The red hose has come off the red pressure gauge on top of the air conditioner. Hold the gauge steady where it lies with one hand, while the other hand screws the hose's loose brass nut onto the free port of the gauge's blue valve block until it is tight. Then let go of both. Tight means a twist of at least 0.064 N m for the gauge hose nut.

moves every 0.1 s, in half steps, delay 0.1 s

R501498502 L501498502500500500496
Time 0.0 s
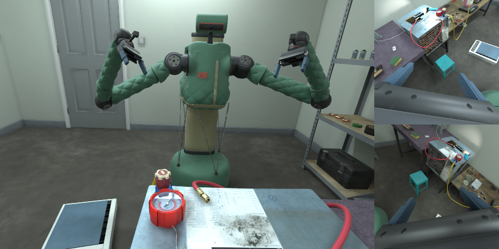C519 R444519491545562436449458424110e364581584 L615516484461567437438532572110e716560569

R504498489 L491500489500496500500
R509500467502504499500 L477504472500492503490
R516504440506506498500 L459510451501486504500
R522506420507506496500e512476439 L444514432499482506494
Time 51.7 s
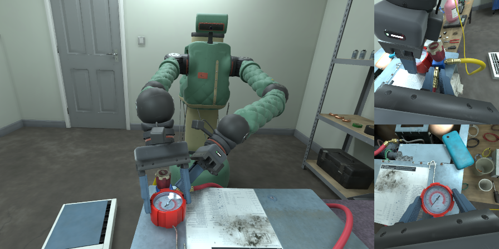C519 R495574336520585451407501464075e464543488 L500576354434553447475550583015e605540490

L502492506545500514500
L503492510532500510479
L503494510
L504496507490498498500
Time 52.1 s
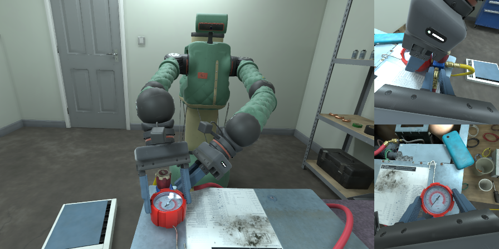C519 R496574336520585451407501464075e464543488 L500576354427561469472515595015e589536489

L505496506471498490500
L505496506453498484500
R501494504 L504498505446500482500
L504498505456500484500
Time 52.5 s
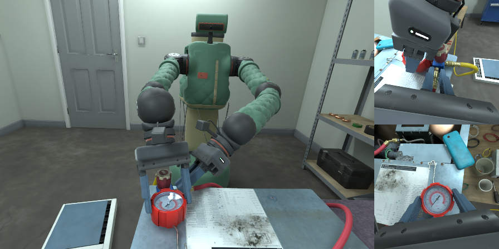C519 R496574336520585451407500463075e464543488 L499576354431558456472535590015e601539489

L502496506474500490510
R498494504 L501494504502500499506
L503494503529500507500
L503492503545500514500
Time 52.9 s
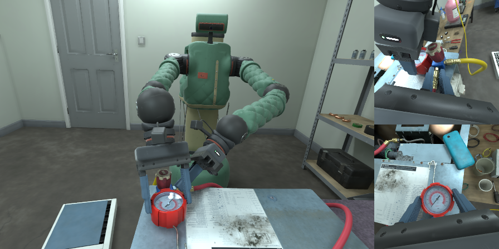C519 R496574336520585451407501464075e464543488 L499576354434553446475552582018e607540490

L504490505550500516500
L504492507541500513500
L505494509528500508479
L504494507505500503500
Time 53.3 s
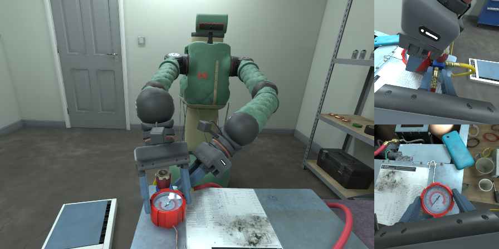C519 R495574335520585451407501464075e464543488 L500576354429560464471522593021e592537489

R502494506 L504496507485500494500
L505496506466498487500
L504498505450498484500
L502498506448500484500
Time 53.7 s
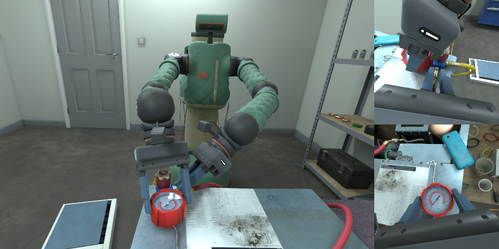C519 R496574336519585451407500464075e464543488 L500576354430560461471526592015e596538489

L502498506456502484510
R499494506 L501496504481502492506
L501494504511500501500
L501494504535500510500
